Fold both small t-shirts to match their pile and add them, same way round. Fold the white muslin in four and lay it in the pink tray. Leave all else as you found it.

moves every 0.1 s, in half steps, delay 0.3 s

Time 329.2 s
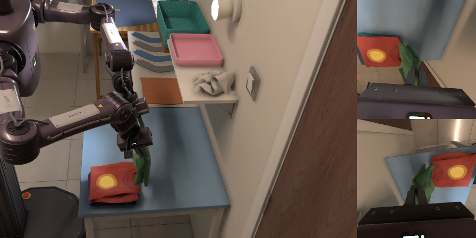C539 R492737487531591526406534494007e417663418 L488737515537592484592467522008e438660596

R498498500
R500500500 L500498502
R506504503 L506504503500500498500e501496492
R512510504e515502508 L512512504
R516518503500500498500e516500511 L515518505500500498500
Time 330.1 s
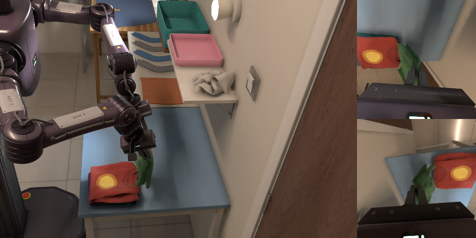C539 R496741487532591526406534494007e419664420 L492741516538591484591465521008e438661594

R476520498499502492500 L478518500501498494500
R466510499501502492500 L466510499501500492500
R462502496501502492500 L460504498501498492500
R458500495501502494500 L458502497501498494500
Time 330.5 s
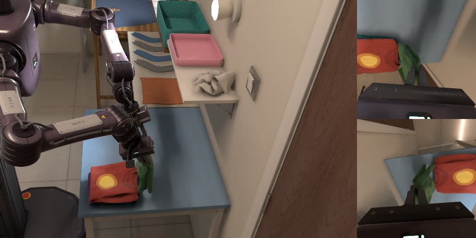C539 R493748487536590526408538495007e417665418 L489748515542590486590462522008e438664594

R458502495501500494500 L458504495501498494500
R462510496501500494500 L462510496501498494500
R464514496501502494500 L464514496501500494500
R466518497501502494500 L466518499501500494500
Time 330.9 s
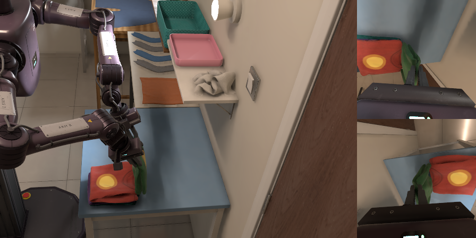C539 R485749485541588526410543497007e409664414 L481749514546588487587457523008e438666594

R468522497501502492500 L466522499501498494500
R468524497501502494500 L468524497501498494500
R468522497501502494500 L466524497501498494500
R468522497501502492500 L468522497501498492500
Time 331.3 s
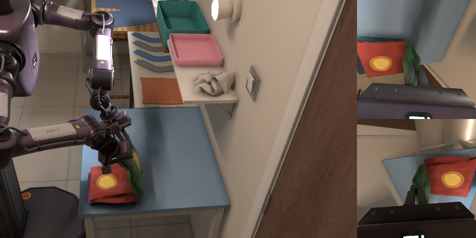C539 R478753484545585526412547498007e403663412 L474753513550586488585453524007e437669593

R468522497501500492500 L468522499501498492500e499512484
R468522495501500494500 L470522499501498492500
R468522497501502494500 L470522497501500494500
R470524497501502492500 L470524497501498494500
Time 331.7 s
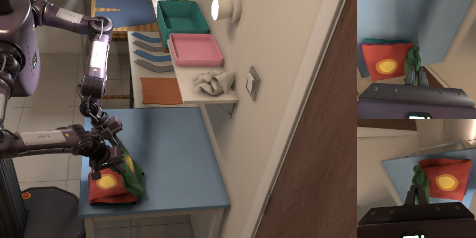C539 R471758483549583527414551499007e398663411 L467759512554583489583449524007e437672590

R470526497499502492500 L470524499501498492500
R470524497501502492500 L470524499501498492500
R470524499501502494500 L470524497501498494500e490534488
R470524495501502494500 L468524497501500494500e486544496
